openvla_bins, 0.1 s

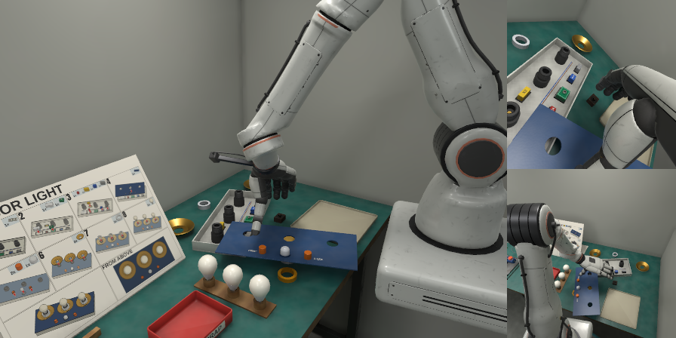R 30 120 1040, 1 92 40, 24 -39 89, 136, tips 21 -33 165, 30 164 167, 6 166 167, -18 166 162, -40 161 135. Base. Camera 594, -1 -93 -37

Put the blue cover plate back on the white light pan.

135 132 116 128 128 128 255 128 125 127 128 128 128 128 130 126 128 128 128 128 128 128 128 128 128
